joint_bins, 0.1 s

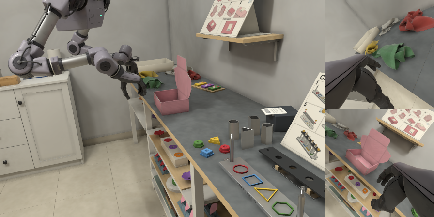R joints -37 29 138 43 -54 -17, 281 -235 974, 3 19 -98, 81 57 14, 47, tips 15 16 124, 23 77 125, 5 78 125, -14 78 122, -35 78 109. L joints -45 11 123 -31 -84 96, 141 416 911, -7 3 -100, -8 -100 -3, 96, tips 15 11 124, 26 -104 125, 5 -105 125, -11 -40 66, -27 -38 60. Torso joints 598. Base. Camera 562 -1421 1318, -12 94 -33, 99 10 -8

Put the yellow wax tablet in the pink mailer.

128 127 128 128 127 128 124 128 128 128 128 128 128 128 128 128 128 128 128 128 128 128 128 129 128 128 128 128 255 128 128 128 128 128 128 128 128 128 128 128 128 128 128 128 128 119 136 116
